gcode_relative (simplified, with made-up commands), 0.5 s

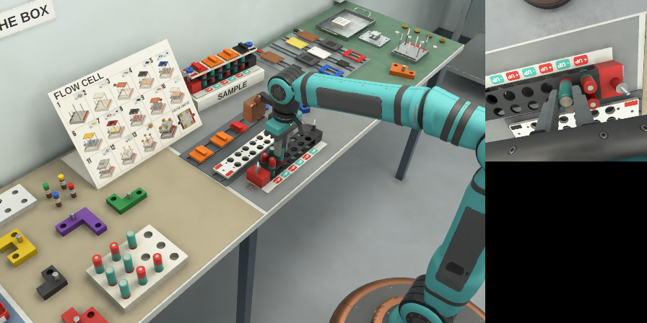R 575 188 90, 0 0 -100, -30 95 0, 20. Camera -273 859 1030, 62 -39 -68, -51 -86 3

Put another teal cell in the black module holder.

G91 G1 X-0.2 Y0.3 Z-14.2 A0.0 B0.0 C0.0 S11.8
